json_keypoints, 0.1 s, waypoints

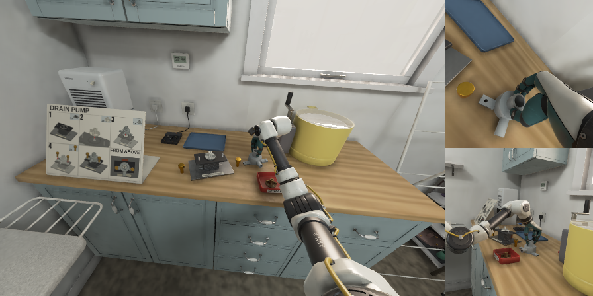R 568 -562 59, 0 0 -100, 94 -34 0, 27, tips 15 27 124, 23 69 125, 6 69 125, -9 40 58, -21 40 53. Base. Head -32 28. Camera 120 -54 504, 69 -46 -55, -53 -85 5
{"arm": {"points": [568.2, -562.6, 179.5, 546.1, -554.4, 59.5, 590.5, -570.2, 59.5], "thumb": [15.2, 26.8, 124.0], "index": [23.4, 68.7, 125.3], "middle": [6.2, 69.2, 124.7], "ring": [-9.5, 40.5, 58.2], "little": [-21.2, 39.8, 52.9]}, "base": [0.0, 0.0, 0.000], "head": [-0.557, 0.494]}

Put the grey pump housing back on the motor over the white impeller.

{"arm": {"points": [568.9, -558.3, 212.6, 553.4, -553.0, 92.6, 584.5, -564.0, 92.6], "thumb": [16.2, 39.8, 120.0], "index": [22.7, 62.4, 124.1], "middle": [6.1, 62.2, 122.7], "ring": [-9.5, 41.3, 56.7], "little": [-21.1, 40.4, 52.2]}, "base": [-0.5, 0.2, -0.001], "head": [-0.547, 0.496]}
